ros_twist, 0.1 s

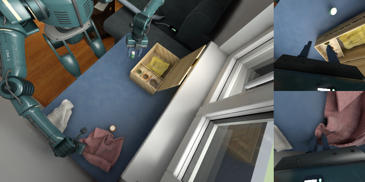R 604 -380 756, 1 0 -100, 89 46 1, 15. L 401 171 929, 11 -12 -99, 54 84 -4, 50. Base. Camera 693 -198 1576, -15 33 -93, 64 75 17

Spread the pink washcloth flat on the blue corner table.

right_twist: {linear: {x: 0.000, y: 0.000, z: 0.000}, angular: {x: 0.00, y: 0.00, z: 0.00}}
right_gripper: {position: 0.010}
left_twist: {linear: {x: 0.000, y: 0.000, z: 0.000}, angular: {x: 0.00, y: 0.00, z: 0.00}}
left_gripper: {position: 0.050}
cmd_vel: {linear: {x: 0.000, y: 0.000}, angular: {z: 0.00}}
